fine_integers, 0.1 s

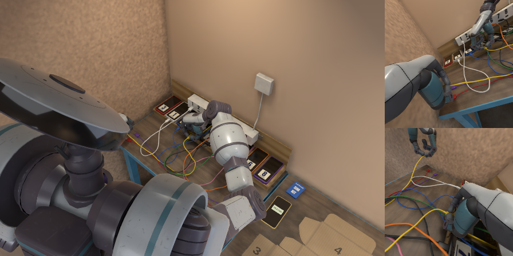R 706 85 38, -12 8 -99, 30 95 4, 0, tips 26 45 134, 27 70 137, 9 56 79. L 571 343 82, 29 -10 -95, -94 17 -30, 0, tips 24 -47 132, 28 -66 135, 9 -55 85. Base. Camera -217 -361 1177, 62 29 -72, 41 -91 -1
70598,8459,3786,-4524,-29763,-878,0,2643,4533,13403,2727,6993,13682,892,5575,7878,57069,34347,8154,-18867,22696,-3939,0,2397,-4657,13248,2774,-6599,13469,878,-5480,8527,0,0,0

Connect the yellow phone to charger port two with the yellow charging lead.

71047,8443,3686,-4547,-29767,-892,0,2808,6950,11873,3217,4639,12050,889,5578,7868,57080,34315,8154,-18867,22698,-3933,31,2424,-4925,13134,2808,-6339,13333,870,-5476,8597,-6,-9,-4
